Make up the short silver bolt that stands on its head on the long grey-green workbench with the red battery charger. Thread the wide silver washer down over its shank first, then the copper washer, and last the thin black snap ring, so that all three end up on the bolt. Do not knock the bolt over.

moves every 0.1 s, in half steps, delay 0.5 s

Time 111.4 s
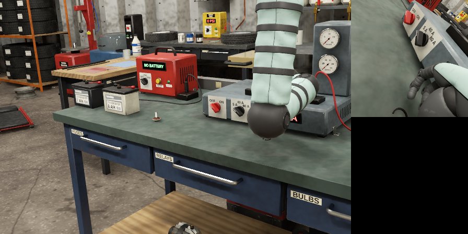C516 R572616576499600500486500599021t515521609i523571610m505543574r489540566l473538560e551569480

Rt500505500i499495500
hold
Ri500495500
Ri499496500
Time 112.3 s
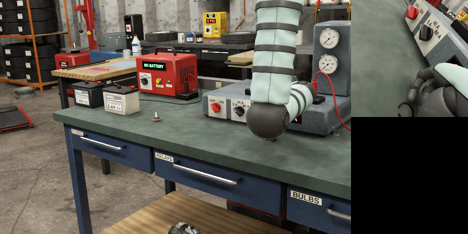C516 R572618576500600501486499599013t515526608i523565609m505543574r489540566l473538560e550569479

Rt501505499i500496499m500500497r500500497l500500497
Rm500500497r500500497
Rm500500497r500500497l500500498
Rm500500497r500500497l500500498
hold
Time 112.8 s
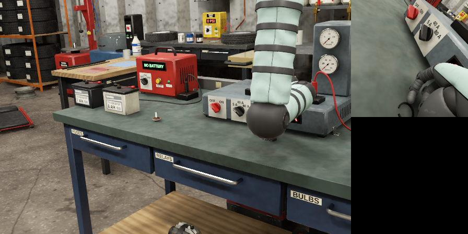C516 R572618576500600501486499599012t515526608i522563609m505544572r489540564l473538558e550569479

R498502499m500500497r500501498l500500498
R498496499
R498488499
R500482500m500501498r500501499l500501499
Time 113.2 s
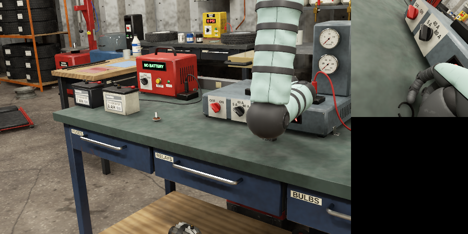C516 R572618576500600501486499599012t515527608i522563609m505544568r489540560l473538555e550569479

R498478504
R476470519
R452462537500498500500
R441470545
R442480548
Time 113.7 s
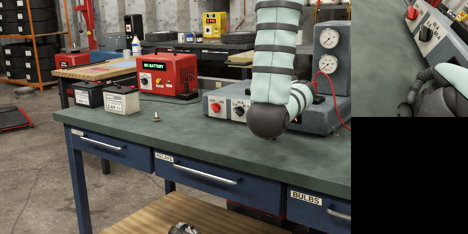C516 R572616576500600500486500599012t515527608i522563610m505544566r488541558l473538554e551569480

R439488544
R442490543500498500500
R445492543
R445492543
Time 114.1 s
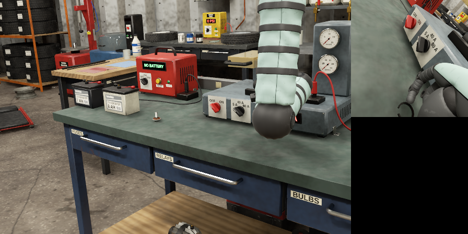C516 R565610582500600501485500599012t515527608i522563610m505545564r488542558l473539553e558571481

R442494543
R441494545
R438492550500498500500
R428492556
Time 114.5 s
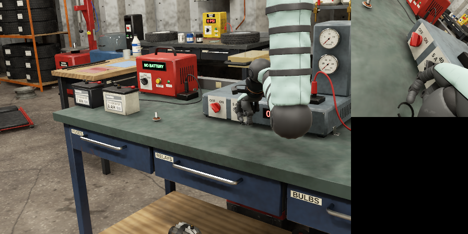C516 R552607591500600500484500599012t515527608i522563610m505545564r488542558l473539553e568572486

R421492561
R415490563
R418490562500498500500
R416488566
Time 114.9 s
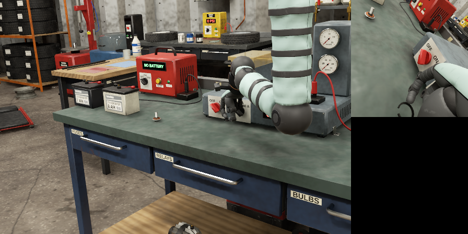C516 R539605601500600500483500599012t515527608i522563610m505545564r488542558l473539553e567573501

R419490565
R417490564502498501500
R418490562
R415488563
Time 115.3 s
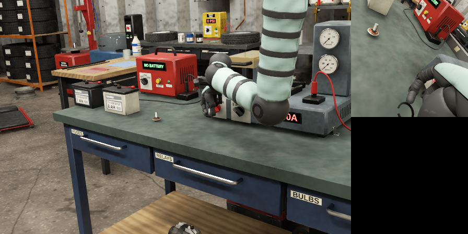C516 R521604614500600500482500598012t515527608i522563610m505545564r488542558l473539553e555571520

R414488565500498500500
R418490562
R422490558502498501500
R433492552
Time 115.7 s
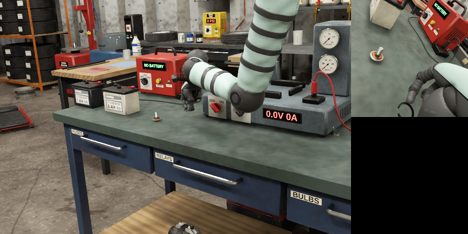C516 R503602628500600500481500598012t515527608i522563610m505545564r488542558l473539553e543564535

R452494537
R477498517
hold
hold
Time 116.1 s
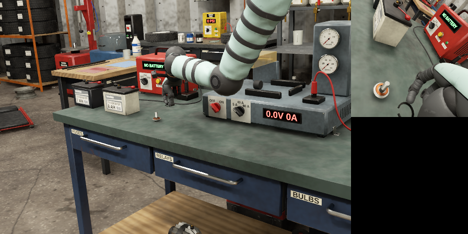C516 R484599642501600500480501598012t515527608i522563610m505545564r488542558l473539553e530553549

hold
R500520500
R500542500t500503499i500495497l500501499
R503544499
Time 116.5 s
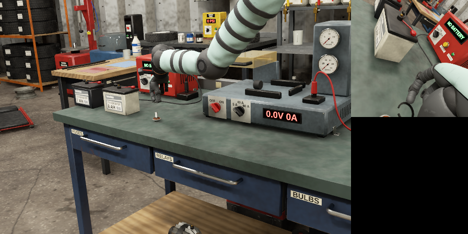C516 R475598649500600500479500598012t515527608i522563610m505545564r488542558l473539553e526547554

R502536501
R500530500
R500528500
R500526500
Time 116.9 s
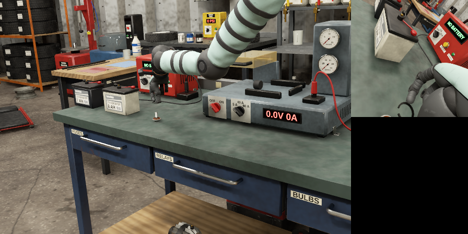C516 R475601649500600500479500598012t515527608i522563610m505545564r488542558l473539553e526547554

R500526500
R500520500
R500512500
hold
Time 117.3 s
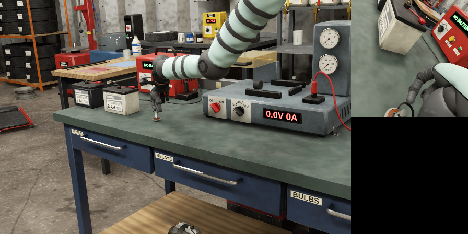C516 R475609649500600500479500598012t515526609i522562609m505545564r488542558l472540552e527547554

hold
R500500500
hold
Ri500497499
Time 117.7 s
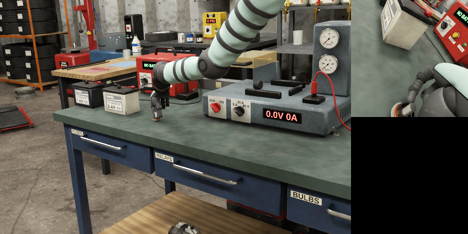C516 R475614649500600500479500598012t515526609i522562609m505545564r488542558l472540552e527547555

Rt500501500i500499500
Rt500499500i500501500
hold
Rt500498500i500502500
Rt500496500i500506500m500499504r500499504l500499503
Rt501494500i501509500m500500506r500499505l500499505
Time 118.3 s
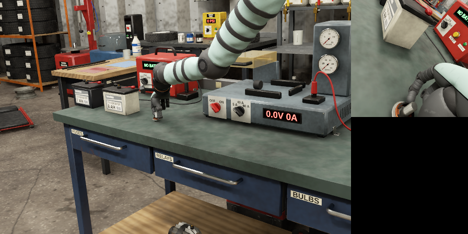C516 R475614649500600500479500598012t515526609i522563609m505545564r488542558l472540552e527547555

Rm500500506r500499506
Rt500498500m500500506r500499504l500499504
Rr500499503l500499503
hold
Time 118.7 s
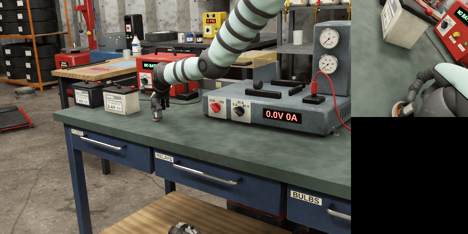C516 R475614649500600500479500598015t515525609i522564609m505545564r488542558l472540552e527547555

Rr500500501
hold
hold
R500486500t500497500i500503501
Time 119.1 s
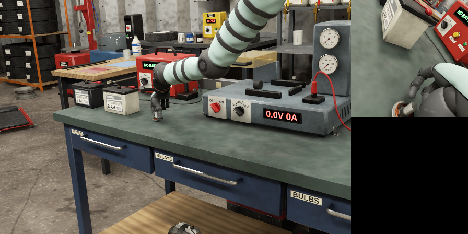C516 R475614649500600500479500598023t515519609i523572609m505544572r489540564l473538558e527547555

R500472500t500496499i500505500
R500460500t500496500m500500501
R501452498
R509444487
R518440471
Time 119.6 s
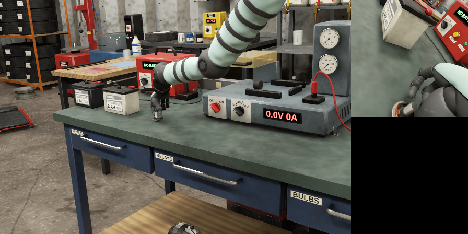C516 R476613649500600500479500598024t515519609i523573610m505544574r489540566l473538559e527547554

R528438454
R532440447
R531448448
R526460457
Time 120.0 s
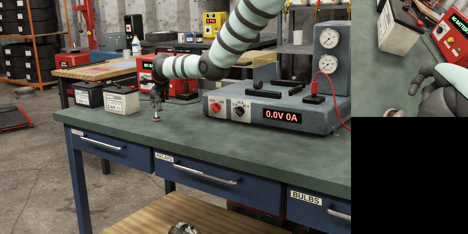C516 R476603648500600501479499598030t515515609i524577609m505544575r489540566l473538559e527549552

R515478476
hold
R500500500
hold
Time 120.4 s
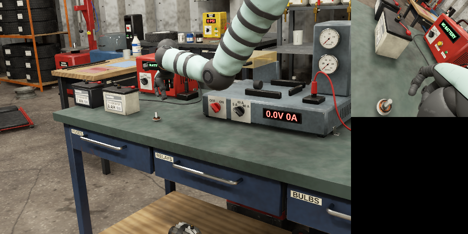C516 R483590637499600501479499598030t515515609i524577609m505544575r489540566l473538559e529554545

hold
hold
hold
hold
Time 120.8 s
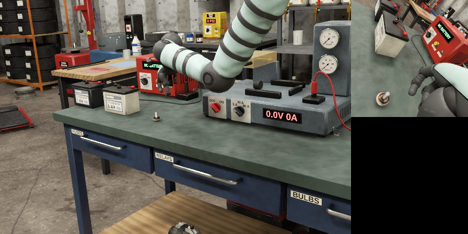C516 R485587634500600501479499598030t515515609i524577609m505544575r489540566l473538559e528555544

hold
hold
hold
hold
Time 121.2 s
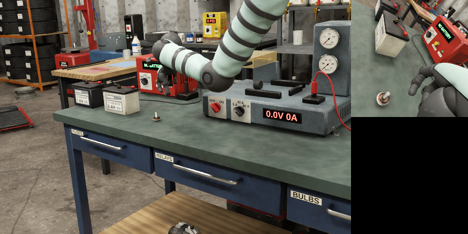C516 R485587634500600500479500598030t515515609i524577609m505544575r489540566l473538559e528554544

hold
hold
hold
hold
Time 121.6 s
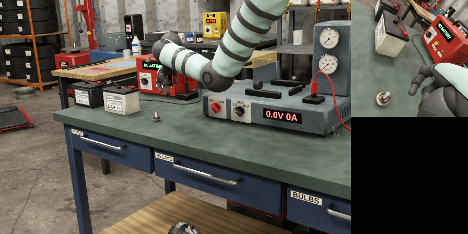C516 R485587634500600500479500598030t515515609i524577609m505544575r489540566l473538559e528554544

done
